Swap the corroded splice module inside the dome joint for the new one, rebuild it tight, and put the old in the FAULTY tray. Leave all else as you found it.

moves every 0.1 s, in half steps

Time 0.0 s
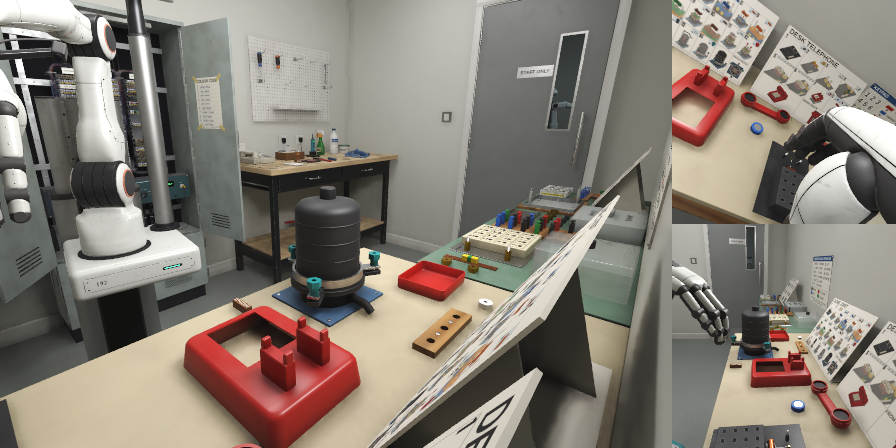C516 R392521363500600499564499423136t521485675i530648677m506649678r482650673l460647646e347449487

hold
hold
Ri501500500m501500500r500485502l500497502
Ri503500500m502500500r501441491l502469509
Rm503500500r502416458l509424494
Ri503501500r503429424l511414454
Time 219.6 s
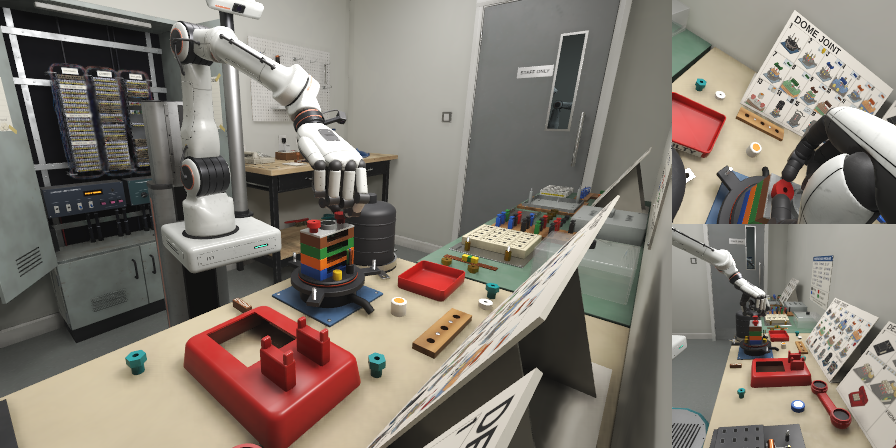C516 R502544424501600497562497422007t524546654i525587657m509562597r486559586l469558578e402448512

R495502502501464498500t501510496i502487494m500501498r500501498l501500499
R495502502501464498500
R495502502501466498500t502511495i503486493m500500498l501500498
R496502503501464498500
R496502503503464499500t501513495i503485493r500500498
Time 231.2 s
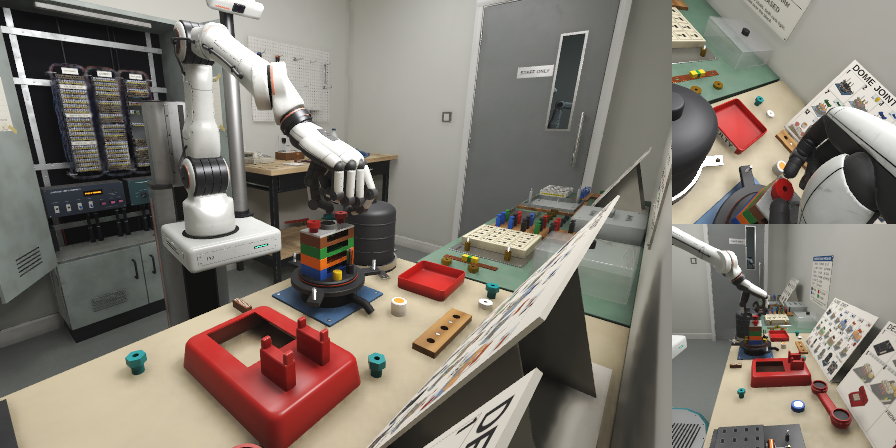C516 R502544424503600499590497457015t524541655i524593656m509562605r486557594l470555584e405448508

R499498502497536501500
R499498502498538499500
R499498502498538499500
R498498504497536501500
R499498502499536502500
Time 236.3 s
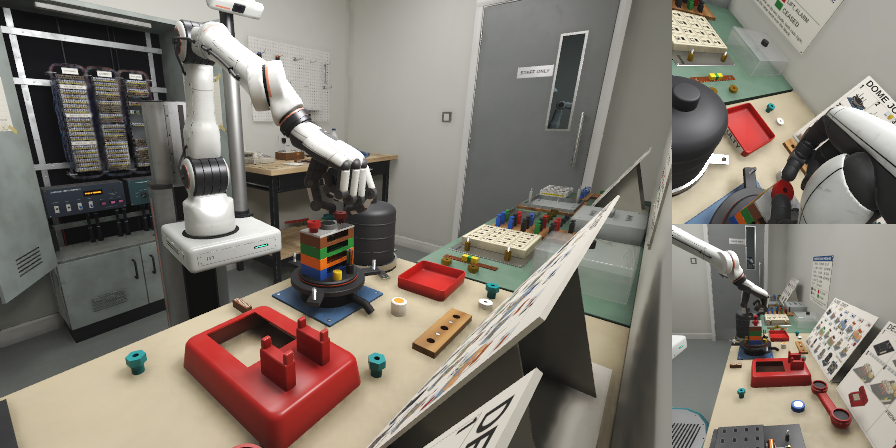C516 R502544424503600498598497479007t525546654i525587657m509562599r486558588l469556579e407449505

R497502501503440499500i501492497m500500499r500500499
R497502501503432499500t501506498i501491497l501501499
R497500501503420499500t501507498m500500499
R498500499504410500500i502490496m500500499r500501499
R498500499504404502500t501508497m500500498r500501499l500500499
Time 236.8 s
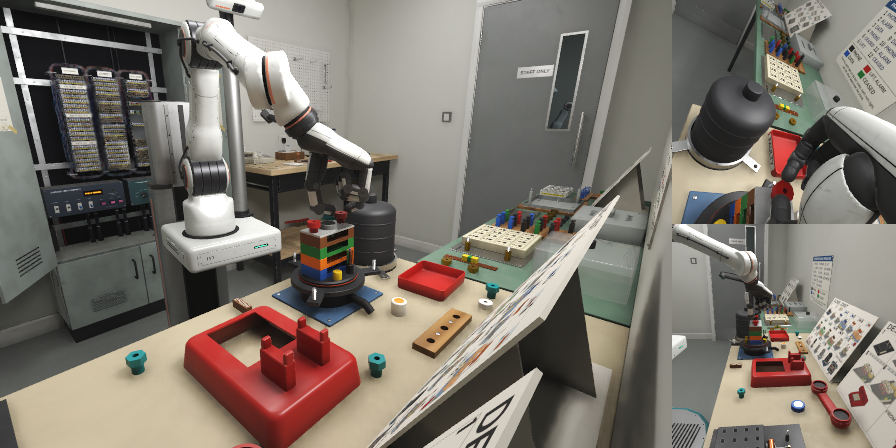C516 R502544424503600500588497547008t525545654i525587657m509562597r486558587l470557578e418454487

R498502499504412502500
R498502499504446500500t501510496i502489494r500500498
Rt500507497i501492496r500500499
R497500501t500502499i500498499r500500501
R497498501t500499500i500501500m500500501r500500501
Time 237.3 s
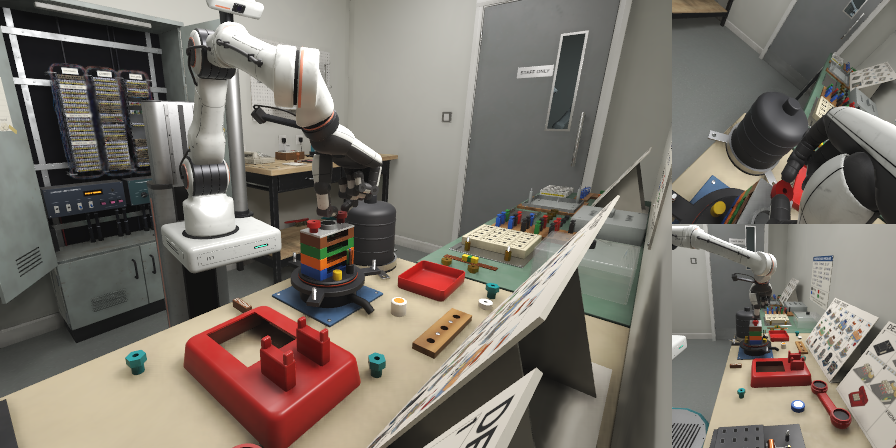C516 R502544424503600502562497579008t525545654i525586657m509562596r486559585l469557577e426460476

Rt500498500i500502500
Rt500497500i500502500
Rt500497500i500503500
Rt500497500i500504500
Rm500500503r500500503l500500502
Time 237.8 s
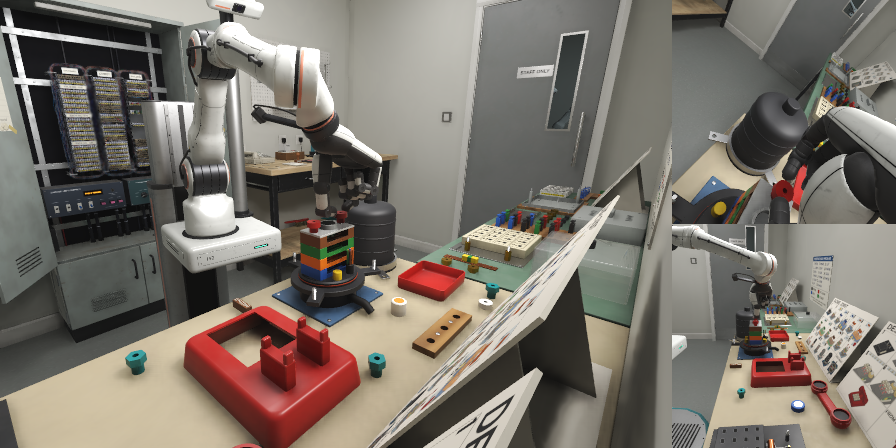C516 R502544424502600503562496578013t525542654i525590657m509562597r486559586l469557577e426460476

Ri499502500m500500506r500498504
R497498501500508500500m499500507r500498504l500500504
R497496501499544502500r500499504
R497496501499580502500m500500503
R496494503498594499500t499500500r500500503l501500502
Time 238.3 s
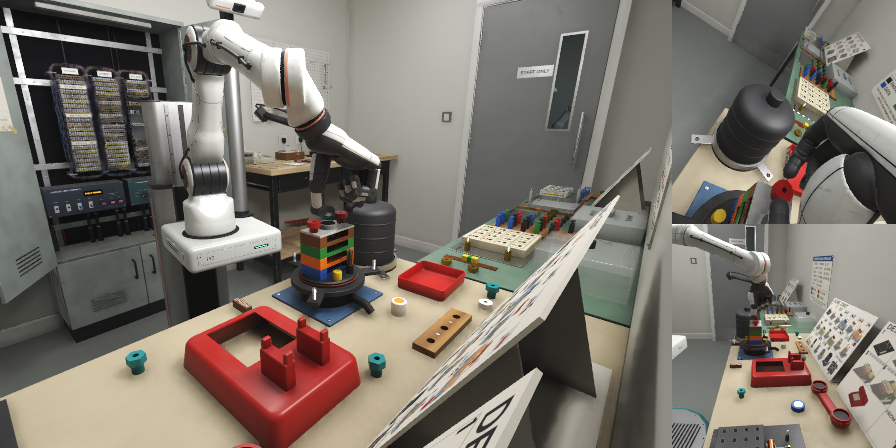C516 R502544424501600503583498556015t525540654i524593657m509562604r486557592l469557582e421456483

R496496503496594498500
R496496503496584498500l501499501
R498498504496572498500l500499501
R498498504495560497500l500499501
R496498503496556500500
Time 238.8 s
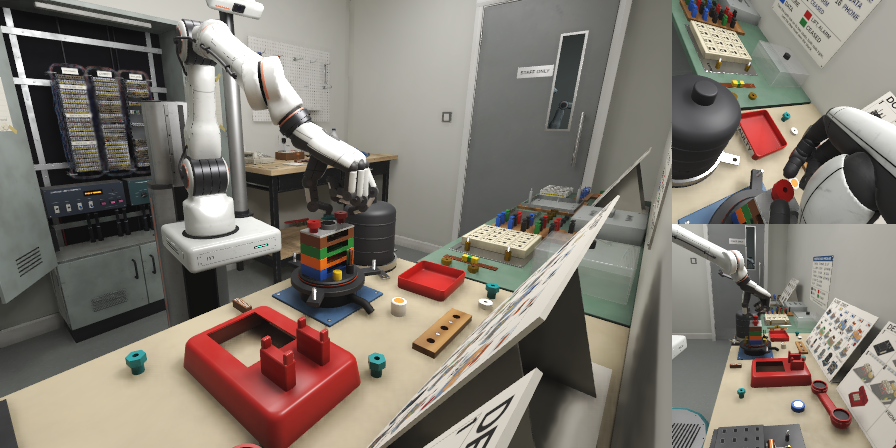C516 R502544424503600501599498485016t524540654i524593657m509562605r486557594l470556584e408449502

R496496503496550500500
R499498502496542500500
R499498502498538499500
R499498502498536499500
R499498502497536501500
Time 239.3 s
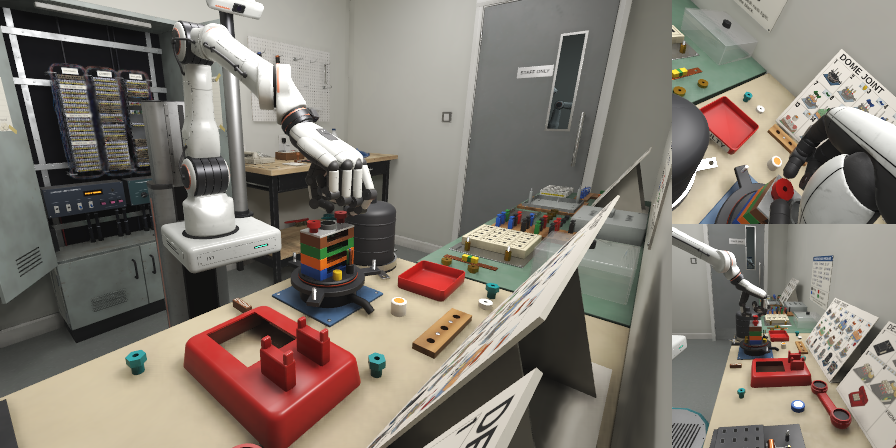C516 R502544424503600499585497447016t524540654i524593657m509562605r486557594l470556584e403448510

R499498502497536501500
R499498502497538501500
R499498502499536502500
R499498502499536502500
R500498500499538502500
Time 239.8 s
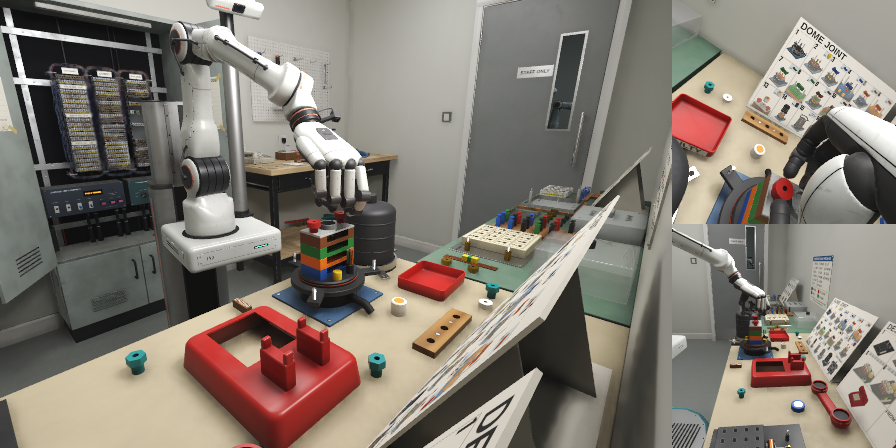C516 R502544425502600498561497421016t524540654i524593657m509562605r486557594l470556584e401448512

R500498500497536501500
R500498500497538501500
R497500501499552502500
R498498499499564502500
R500498500498570504500
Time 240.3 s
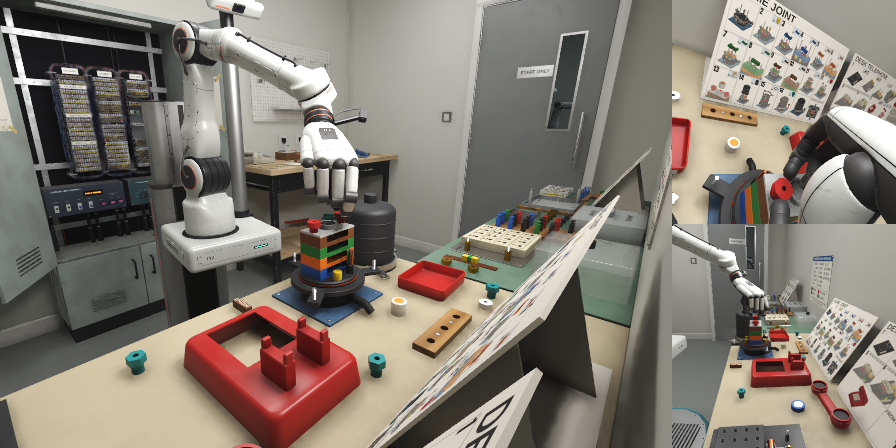C516 R502543424502600497520497402016t524540654i524593657m509562605r486557594l470556584e405448510

R500498500500580504500
R500500500500588504500
R502502501500592504500
R502502501501594503500
R500502500501596503500
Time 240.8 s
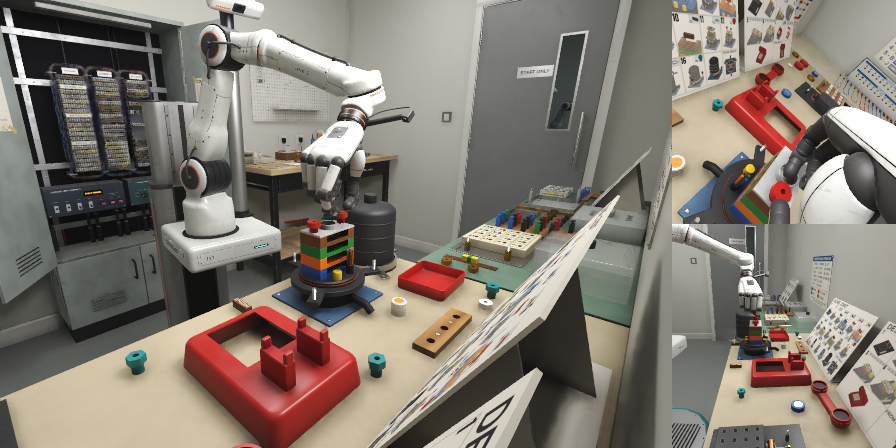C516 R502543424499600496442497418016t524540654i524593657m509562605r486557594l470556584e428453500

R499502502501598503500
R501506503503586504500t500504501i500495500
R499506502504548502500t501505501i501494500
Rt500504500
R496500503t500503500i501494500
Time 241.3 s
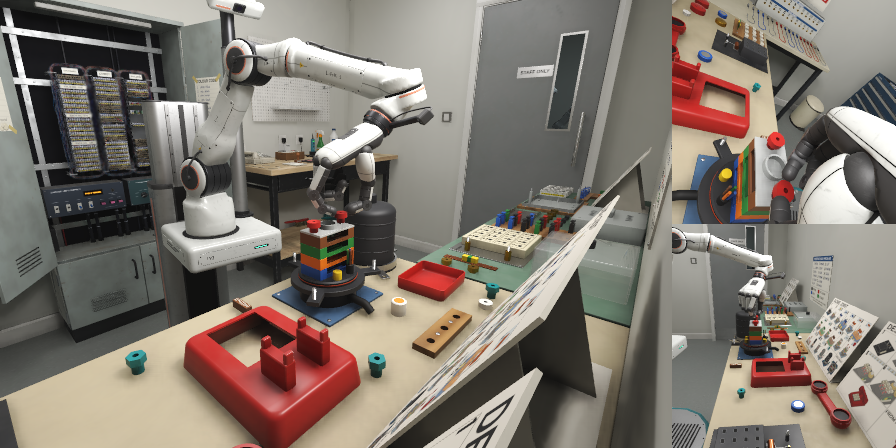C516 R502544424497600498407496464009t525544655i525588657m509562605r486557594l470556584e443463490

R496502503502498501500i500500499
R497502501502496501500t500499500
Rt500501498i500495497m500500499r500501499
Rm500500498r500501497l501500498
R497498501500486500500i501495499m500500497
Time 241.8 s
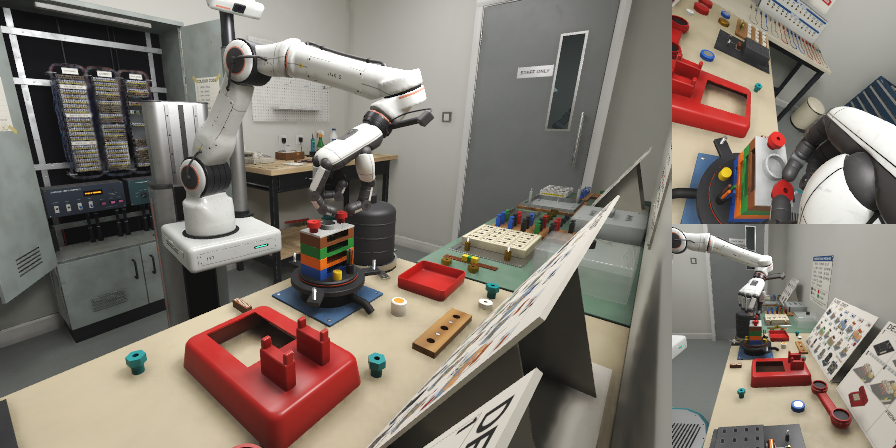C516 R502544424496600499407496463008t524545654i525587656m509562604r486557593l470556584e444463490

R497498501500450500500t500502499m500500497r500500497l500500497
R496498503501416498500
R495498504501404498500
R495500504501406498500t500503499m500500499r499501499
R495500504501406498500t500504499i500496499
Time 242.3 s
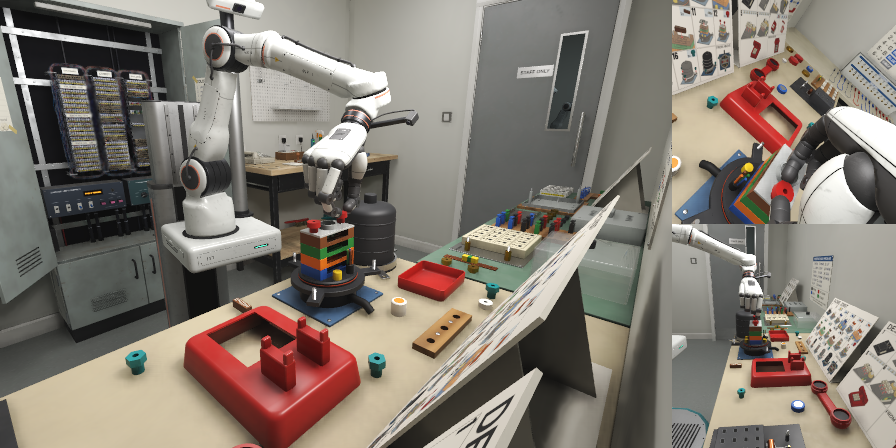C516 R502544424497600497453496412009t525544654i526586656m509562601r486557590l469556581e425453501

R495500504499406497500m500500498r500501499l501501499
R495502504499410497500
R495502504502420496500
R494502503502424496500
R494502503500438496500
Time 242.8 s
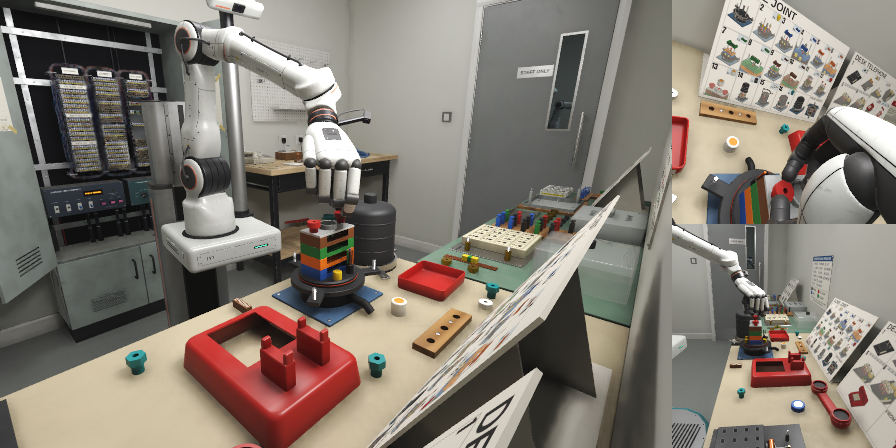C516 R503544424500600497532498405008t525545654i525587656m509562599r486558589l470557580e405448510

R494502503499454497500
R494502503501460498500
R496504503501462498500i501494498r499500499l500500499
R495504502501464498500
R495504502501464498500t500503499m500500499
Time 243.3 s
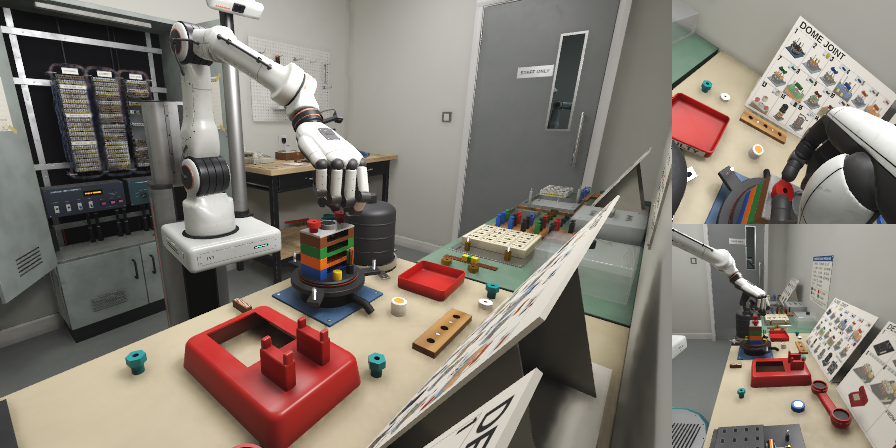C516 R502544424501600497565497424008t525545654i525587657m509562599r486558588l470557579e402448512

R495504502501462498500t500504499i501493498r500500499
R495502502501462498500t500505498
R495502502503464499500i502492497l501500499
R496504503503464499500t500505498i502491497m500500499r500500499
R496504503503464499500t500506498i502490496
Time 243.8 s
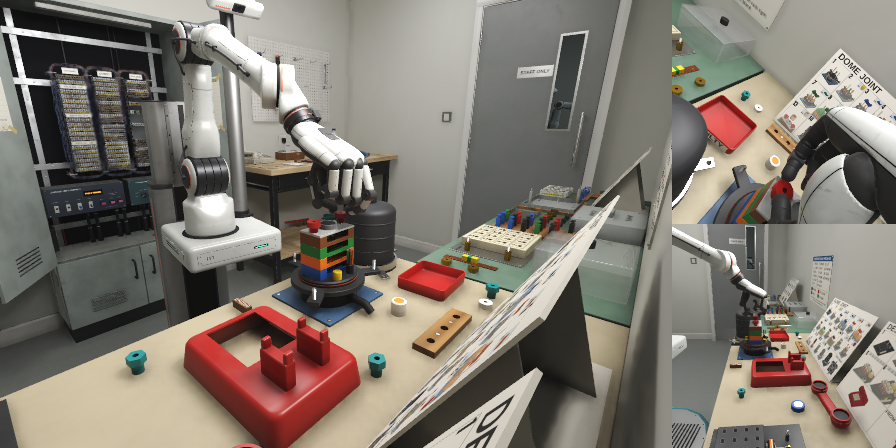C516 R502544424502600498588497452008t525545654i526587657m509562598r486558587l470557579e403448510

R496504503501460498500t500507497m500500498r500501498l500500499
R496502503501452498500i501489495
R496502503503446499500t501508497m500501498
R497502501503442499500i502488495l501501499
R497502501503436499500t501509496r500500499
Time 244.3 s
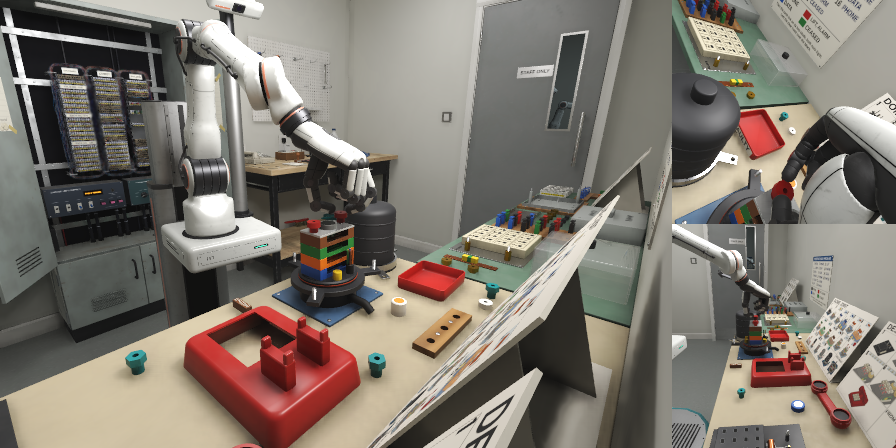C516 R502544424503600499600497495008t524545654i525587657m509563595r486559585l469557577e409449501

R497502501503424499500
R497502501503414499500t502511496i502487494m500500499r500501498l500500499
R498502499504408500500
R498500499504412500500t502512495i502486493m500500498l500500499
R498502499504444500500
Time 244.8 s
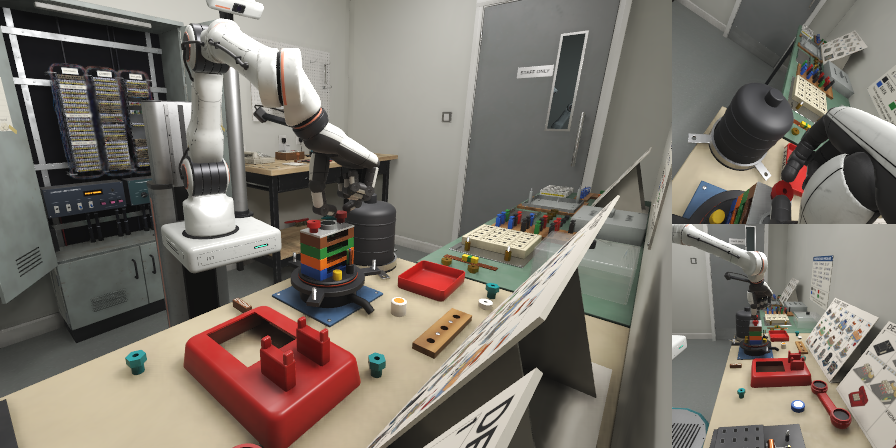C516 R502544424503600501574497567008t524545654i525586657m509563594r486560583l469558576e423457480

Rt501509496i502489495r500500499
R497500501t500503499i501497499m500500501r500500499
R497498501502500501500t500499500i500501500r500500501
Rt500498500i500502500r500500501
Rt500497500i500503500
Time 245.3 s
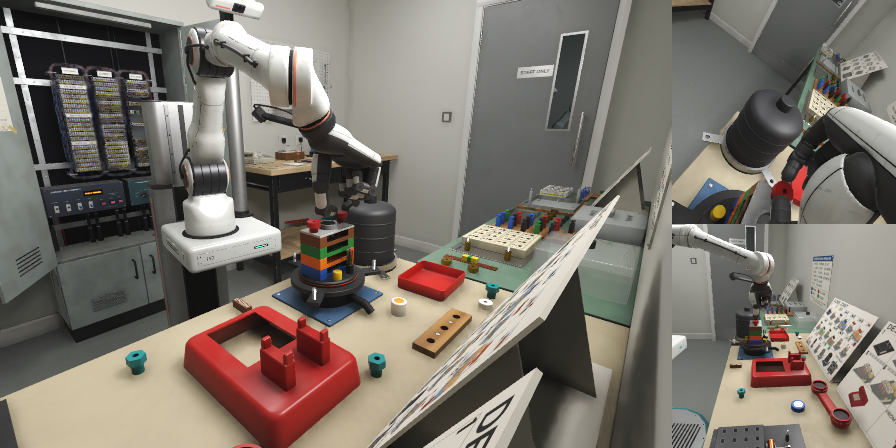C516 R502544424502600503568497573009t524544654i525587657m509563594r486559584l469558576e425459478

Rt500497500
Rt500497500i499505500m500500502r500499502l500499502
Rm500499506r500499503
Ri499502500m499499508r499501505l500499502
R497498501500504500500m499499507r499501505l501500502
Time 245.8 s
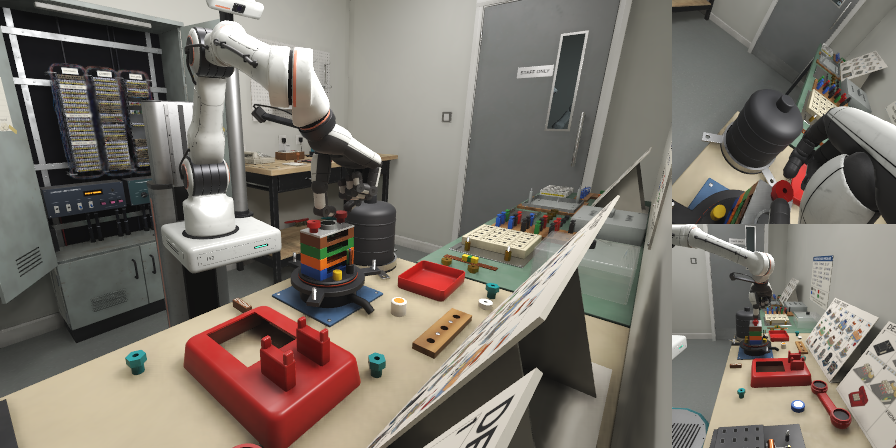C516 R502544424502600503568496573015t524540654i524593657m509562600r486559587l469557578e425459478

R496498503500526500500m500500505l501500502
R498496504500542500500t500505501i500496500m500500503r500498505l501499506
R496494503498530499500i501494500
hold
R499498502t500502500i501494500r500499501
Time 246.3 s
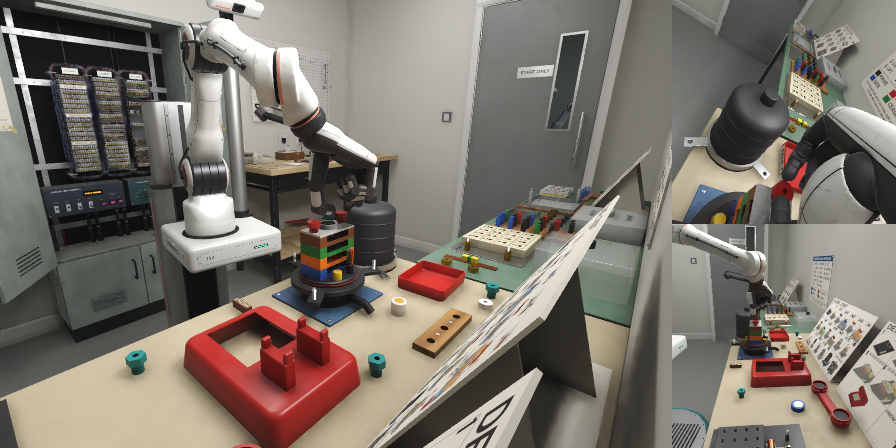C516 R502543424503600502582497557008t524545655i525588657m509561605r486558594l470555584e420456483

Rt500502500i500494500
Rt500498499i500499499
Rt501502498i501496497m500501499r500500498l501500499
Rm500501497r500500496l501500498
Rt501504499i501494498m500500496l500501497
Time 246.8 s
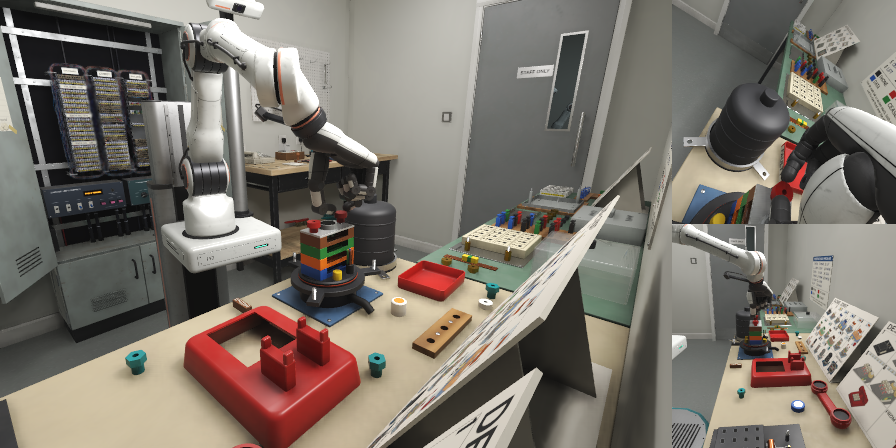C516 R502543425503600502582497557008t525545654i526586657m509562603r486557592l470556583e420456483

Rt500505499m500500496r500501496l500501497
Rt500505498i501493497m500500496r500501497l500501497
Rt500506498i501492497r500501497l501501497
R497496501m500500497r500501497
R497490501t500507497i501491496r500501497l501500498
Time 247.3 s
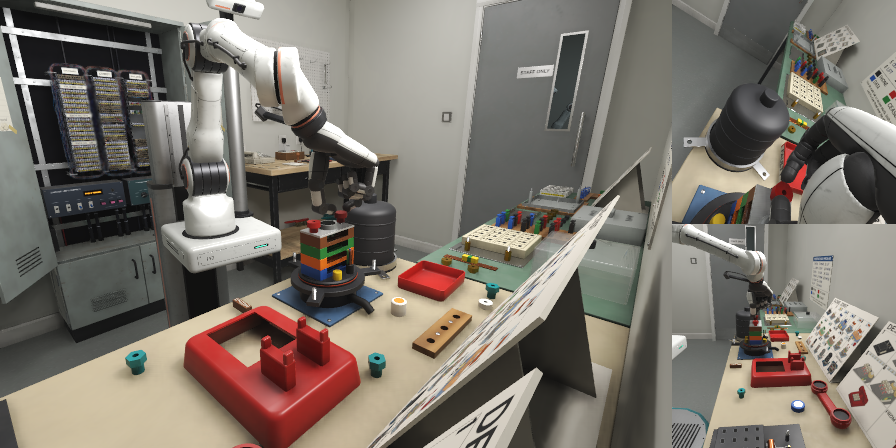C516 R502543425503600502582497557008t524545655i525586657m509562598r486558587l470557579e420456483

R497484501
R497476501t501509496i502490495m500500498r500501498l500500498
R497474501t501508497i501492497m500501498r500501498
R497484501t501505499i501495499m500501498r500501498l500501498
Rt499497503i499502503m500500511r500498509l501498508
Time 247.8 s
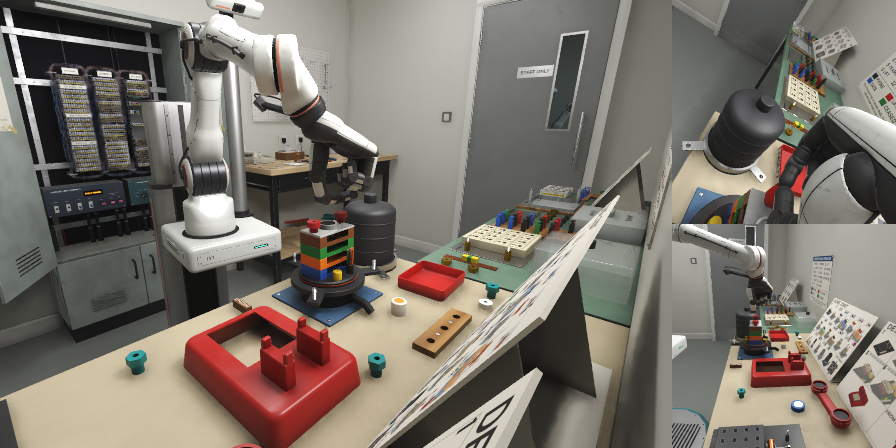C516 R502539424503600502582497557000t525555651i527574653m509563594r486559584l469558576e420455484

Rt499500504i499500504
Rt499501503i499499503
Rt500505501i500497501l500500502
Rt500505500
Rt500497500i499506500
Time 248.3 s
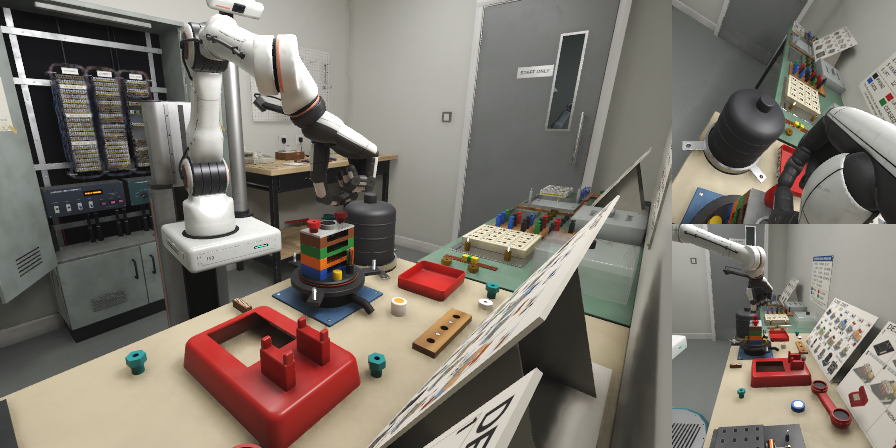C516 R502539424503600502582497557000t524557655i526575657m509562606r486557593l470555584e420455484

R497494501t500490500i499512499
R497492501t500485500i498516499
R497492501t500486500i498514500
R499492502i499508500
R499492502
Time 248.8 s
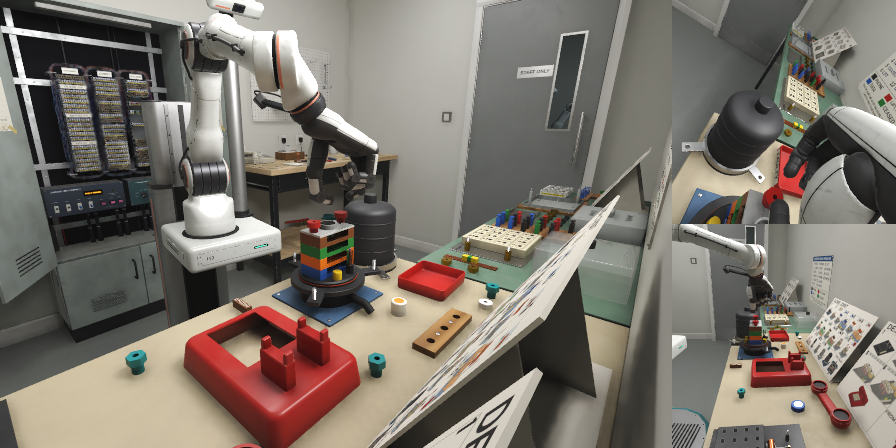C516 R502537424503600502582497557017t524539655i524594657m509562606r486557593l470555584e420455484

R497494501500504500500
R497496501500508500500
R497500501500512500500
R497502501500514500500
R497500501500516500500
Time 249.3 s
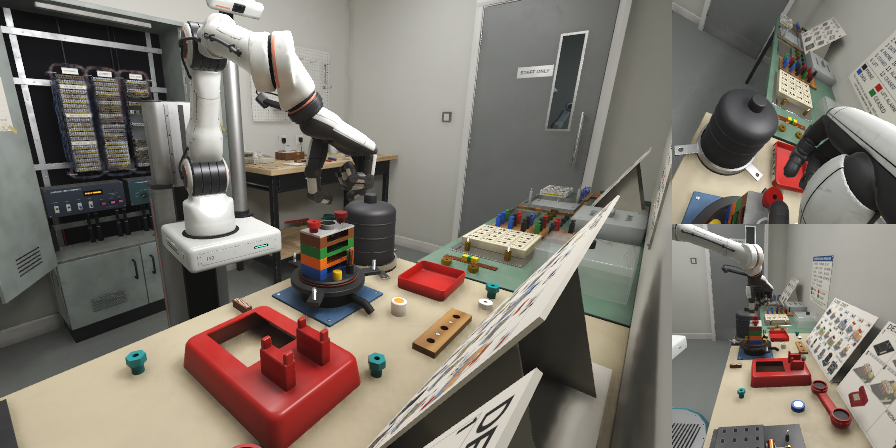C516 R502537424502600502587497549018t524538655i524594656m509562606r486557593l470555584e418454486

R499500502498516499500
R499500502498516499500
R496500503500514500500
R497500501501514498500
R497502501498516499500
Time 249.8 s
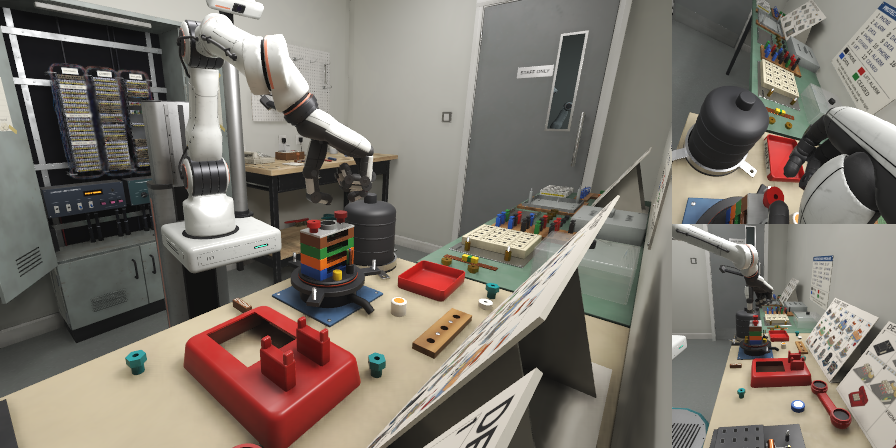C516 R502538424503600502593496536018t524538655i524594656m509562606r486557593l470555584e416453490

R497502501498512499500
R499498502
hold
R499498502500500500500
R497498501
R497500501500506500500t500501500i500499500
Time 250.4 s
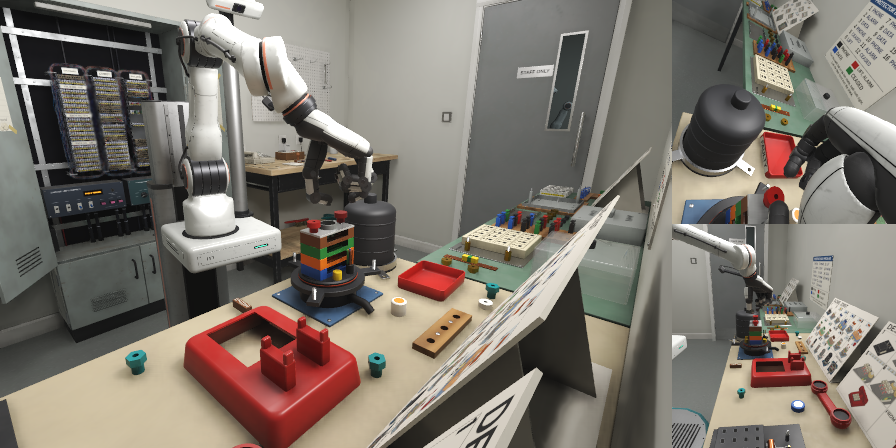C516 R502538424503600501595497532018t524538655i524594656m509562606r486557593l470555584e415452492

R499502502500522500500
R498506504500530500500
R498510504498528499500
R499516502498522499500i500499500
R497520501t500503499i500497499m500500498r500500499l500500499
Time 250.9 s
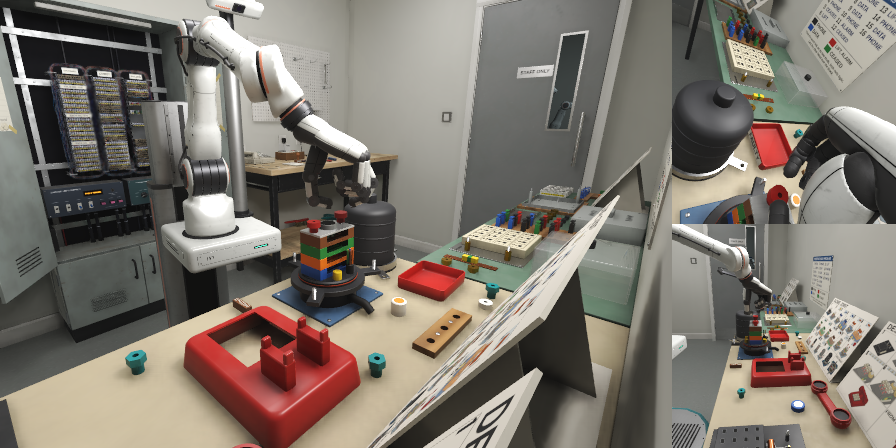C516 R503541425503600501599497511017t524539655i524593657m509562606r486557593l470555584e411450497

R497518501t500504500i500496500m499500500r500500501l501500500
R497510501t500504500i500495500l500500501
Rt500503500i501496500m500500501r500500501l500500501
Rt500502500i501495500
Rt500502500i501495500
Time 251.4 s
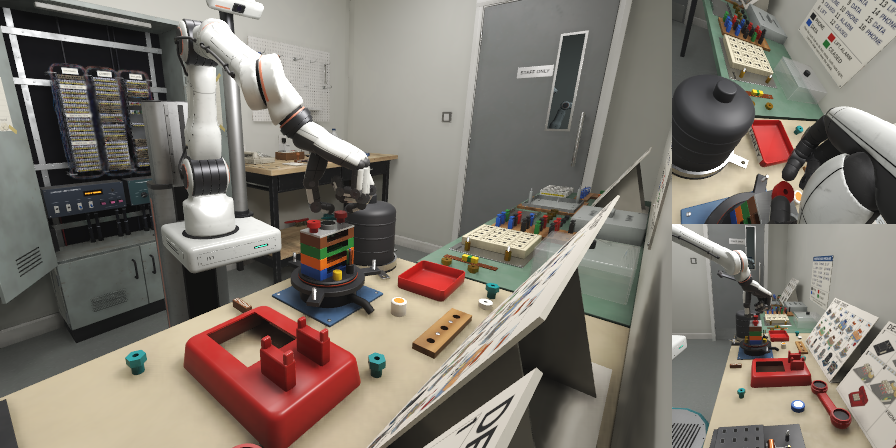C516 R502543425504600500599496510009t524544655i525588656m509562605r486557594l470555585e411450497

Rt500503500i500495500
Rt500503500i499500500
Rt500501499i500497499r500500499
Rt501506497i502492496m500500497r500500496l501501497
Rt501511495i502487494m500499495l501501496
Rt501513494i502486493r500500496
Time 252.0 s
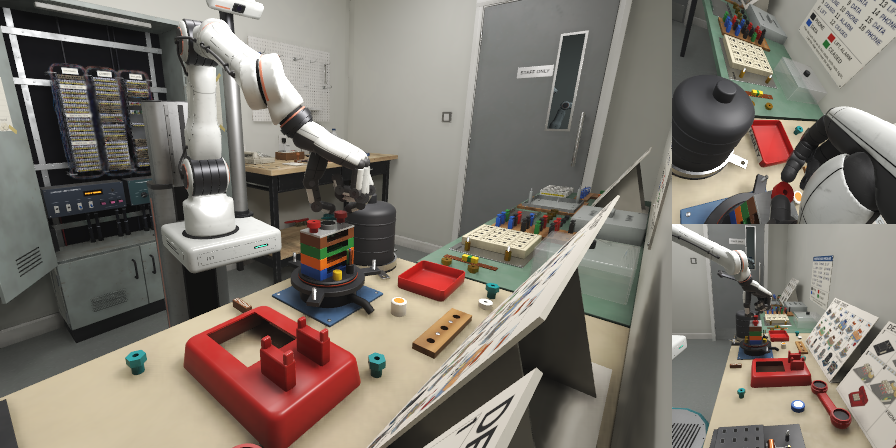C516 R503543425504600500599496510007t524545655i525586657m509561602r486557591l470556582e411450497

Rt501514494i502485493m500500495r500500496l501501496
Ri503485493m500500495r500500496
R497498501r500500496l501501497
R498494499m500500496r500501496l500501497
R497490501m500500496r499501496l500500497
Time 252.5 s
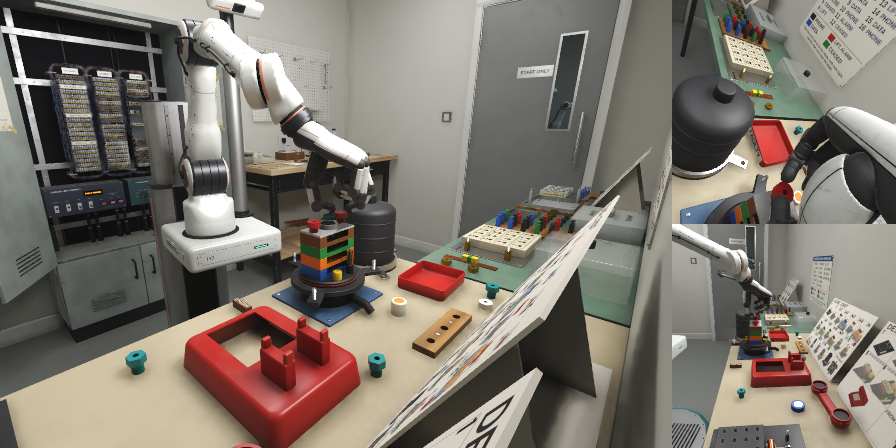C516 R503543425503600500599497510007t525545655i526586658m509561595r486558585l470558577e411450497

R497482501m500500496r499501496l500501497
R497472501m500501496r499501497l500501497
R497468501
Rt501507498i501494498m500502498r500502498l500501498
Rt499493504i498506505m500500506r500500505l501498504
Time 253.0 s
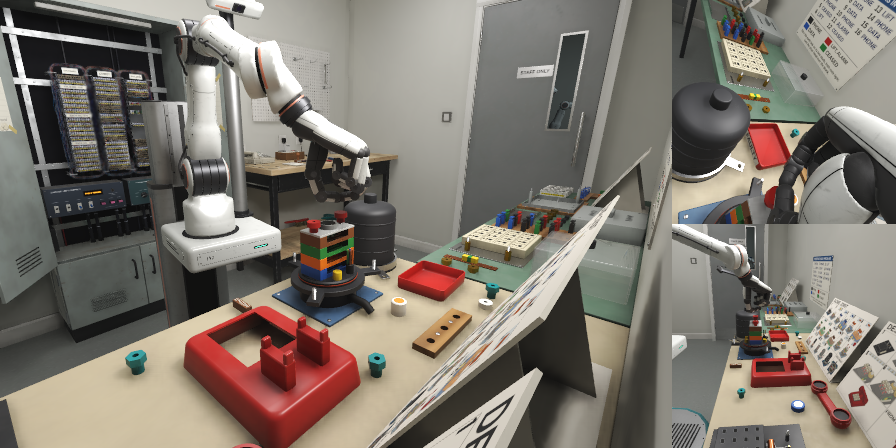C516 R502539425504600500599496510000t525557651i528574652m509563590r486559581l469559573e411450498

Rt499497504i499502505m500499515r500498513l501497511
Rt499501503i499500504l501497511
hold
Rt500505500
Rt500501500i500498499
Rt501506497i502493496m500500498r500501497l500500498
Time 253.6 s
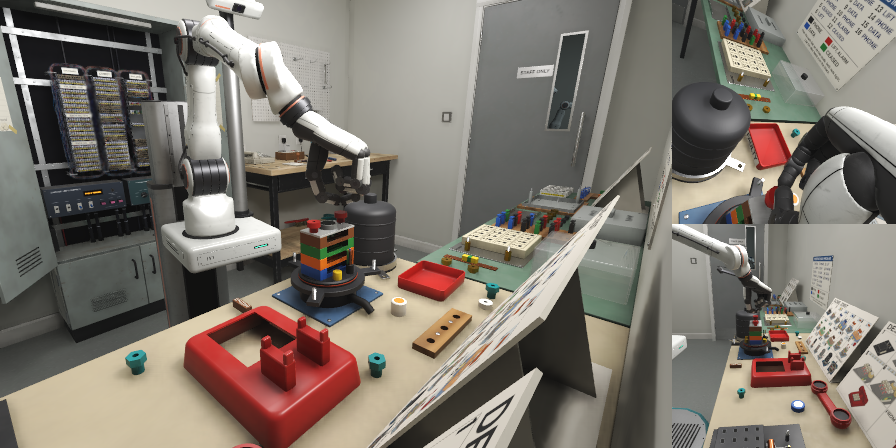C516 R502539425504600500599496510000t524557655i526575657m509561605r486557594l470555585e411450498

Rt501508496i502491495m500500495r500500496l501500496
Rt501503498i501496498r500500496l502501496
Rt500501500i500499500r500500497l501501497
R497496501t500496500i499504500r500501499l501500500
R497494501t500488500i498513500m499500503r500500502l500500502
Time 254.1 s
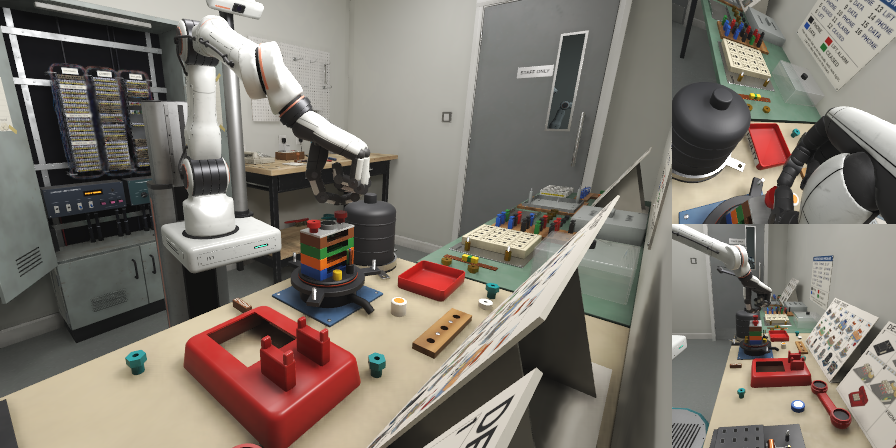C516 R502539425504600500599496510000t524556654i527575657m509561600r486557589l470556580e411450498

R497492501t499483501i497519500r500500503
R499492502t500485500i498517500m500500503r500500503l500500503
R500492500t500492501m500500503r500500503
R498492499500502500500t500497500l500499502
R497496501500508500500
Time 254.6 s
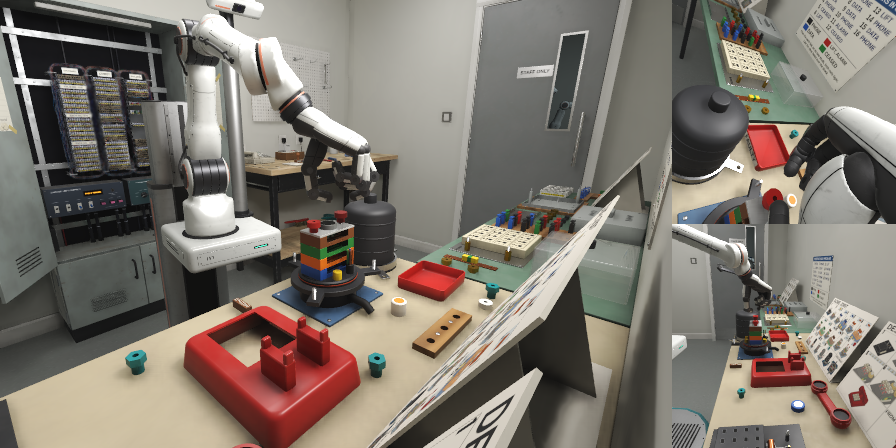C516 R502537425504600500600496509018t524539655i524595656m509561605r486557593l470556584e410450499

R497500501500512500500
R497502501500514500500i500499500
R498500499500516500500
R497500501498516499500
R497500501498514499500
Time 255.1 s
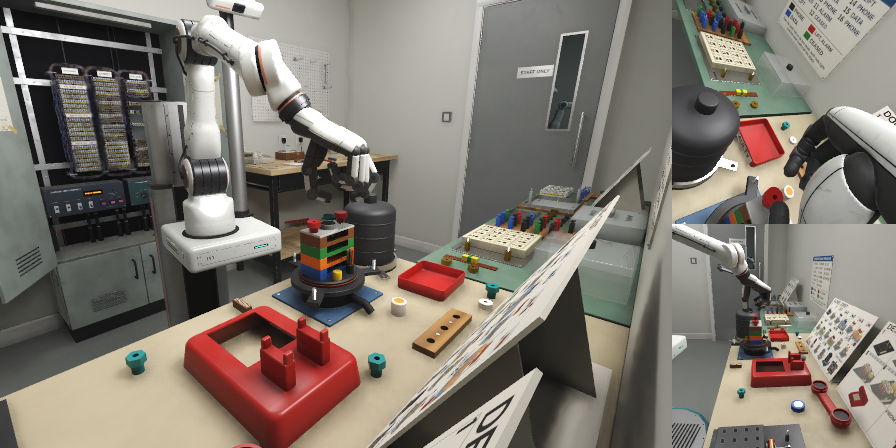C516 R502537424504600500600496496018t524538655i524595656m509561605r486557594l470555585e408449502

R499500502500514500500t500501500
R499500502500516500500
R497502501498516499500
R498502499498514499500
R498500499500508500500
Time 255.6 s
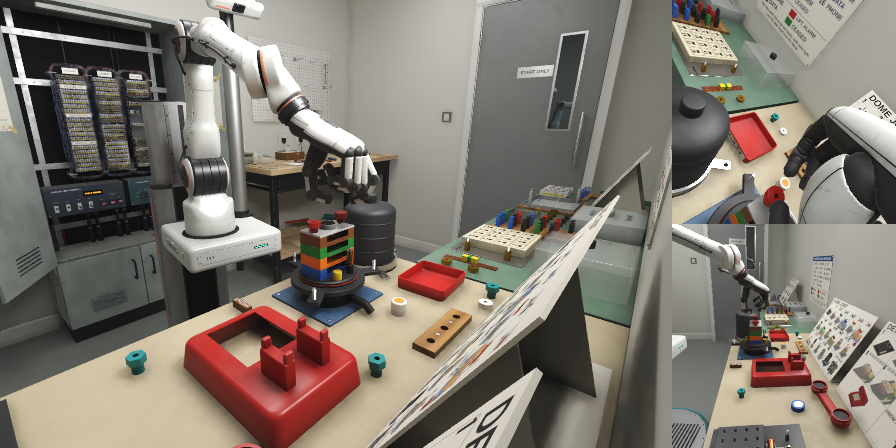C516 R502538424504600500598496482018t524539655i524595656m509561605r486557594l470555585e406449505

hold
hold
hold
R499502502500516500500i500499500
R499508502499530502500t500503499i500496499m500500498r500500498l500501498
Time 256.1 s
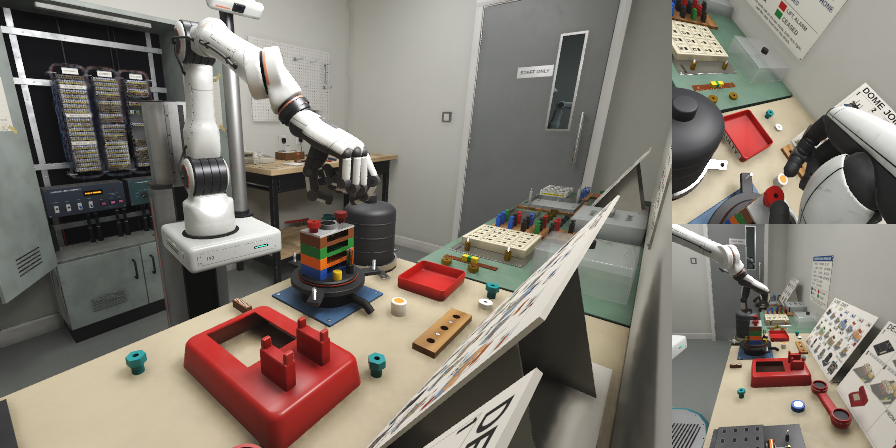C516 R502538424504600500597496476018t524539655i524594656m509561605r486557594l470555585e406449506

R498514504499530502500t500501500i500499500m500501500r499500500l500501500
R497516501498522499500r500500501
R497518501498512499500r500500501l500500501
R497518501500500500500t500499500m500500501
R497512501500480500500t500502499i500497499m500499500r500500499l501500499
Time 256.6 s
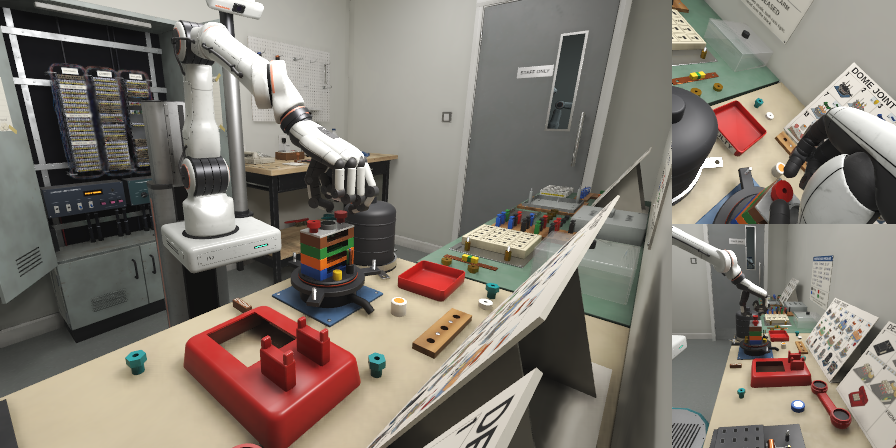C516 R502543424503600499593497463016t524540655i524594656m509562605r486557594l469556585e404448508

R498502499500460500500t501500500i500499500m500500501r499500500l501500500
R501496498500446500500t501501500r500500501
R501498498501438498500r500500501
R498502499501444498500t500504500i500496500
R498502499501466498500t500504500i501495500
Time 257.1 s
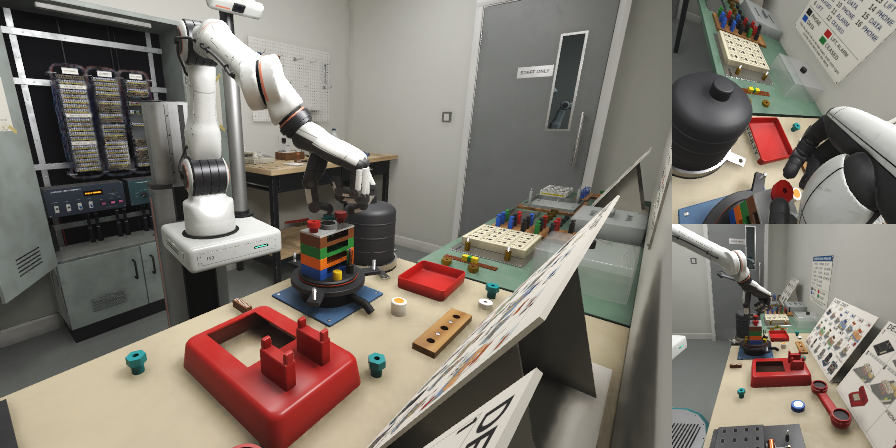C516 R502544424504600499599497510013t525542654i525591657m509562605r486557594l470556585e411450498

R497502501t500504500
R497500501502498501500t500503500i501495500
Ri500495500
Rt500498500i500499500
R497498501500498500500t500503498i500495497m500500498r500500498l500500499
